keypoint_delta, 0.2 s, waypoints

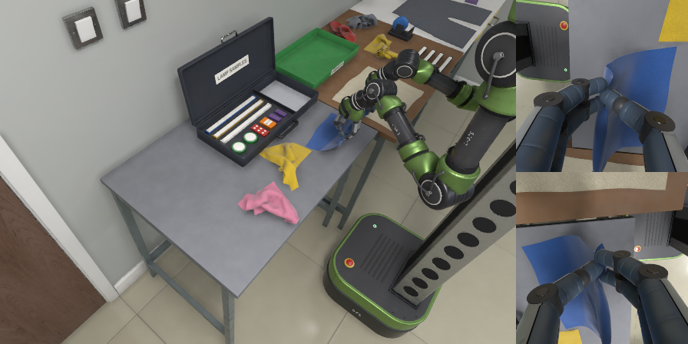R 489 852 1050, 3 100 -2, 79 -3 -62, 0, tips 0 -8 145, 12 2 146, -12 3 146. L 363 851 893, 3 100 -2, -78 3 63, 0, tips 0 6 145, 12 -3 146, -12 -2 147. Base. Camera 1761, 4 77 63, 100 -5 0

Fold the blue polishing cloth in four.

R500461500500499499500499499t500523487i500481490m500482490 L500461500500499499500499499t500477487i500517491m500520489 B500500500
